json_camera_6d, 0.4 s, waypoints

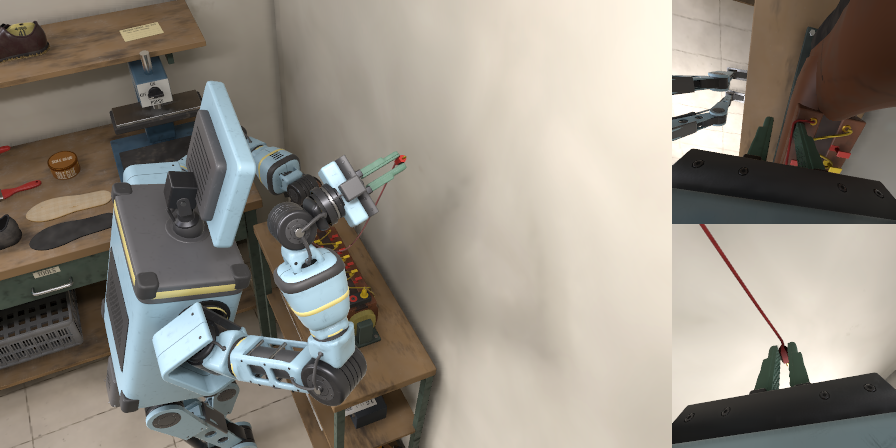R 101 -104 1108, 84 -51 18, -52 -85 -1, 12. L -94 47 1971, -1 69 72, 93 -27 27, 30. Base. Camera 1617, 0 -69 -73
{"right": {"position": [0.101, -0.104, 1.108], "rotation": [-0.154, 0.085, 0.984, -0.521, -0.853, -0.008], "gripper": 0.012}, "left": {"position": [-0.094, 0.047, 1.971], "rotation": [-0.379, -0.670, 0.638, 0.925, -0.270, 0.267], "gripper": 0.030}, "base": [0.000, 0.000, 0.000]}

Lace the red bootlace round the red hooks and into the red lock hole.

{"right": {"position": [0.103, -0.119, 1.091], "rotation": [-0.093, 0.079, 0.993, -0.570, -0.822, 0.012], "gripper": 0.000}, "left": {"position": [-0.081, 0.039, 1.969], "rotation": [-0.376, -0.670, 0.640, 0.926, -0.273, 0.259], "gripper": 0.030}, "base": [0.000, 0.000, 0.000]}
